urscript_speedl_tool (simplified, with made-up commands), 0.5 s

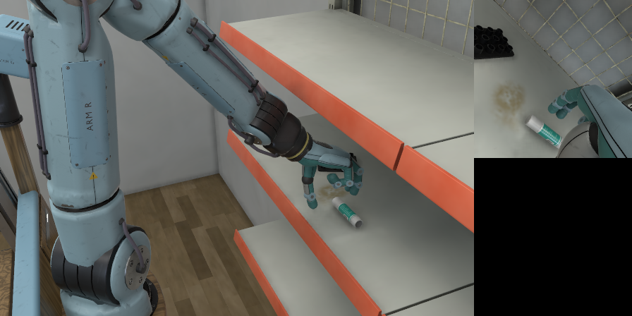R 158 540 790, 17 98 -7, 93 -14 35, 68, tips 15 5 125, 23 88 125, 6 88 125, -10 40 66, -22 39 60. Camera 588, -3 49 87, 100 5 0

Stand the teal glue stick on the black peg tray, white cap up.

speedl(in_tool([0.005, 0.038, 0.050, 0.04, 0.01, 0.00]), a=5)
rq_move(112)
set_thumb([0.000, 0.014, 0.000])
set_index([0.000, -0.018, 0.000])
set_middle([0.000, -0.018, 0.000])
set_ring([0.000, 0.000, 0.000])
set_little([0.000, 0.000, 0.000])
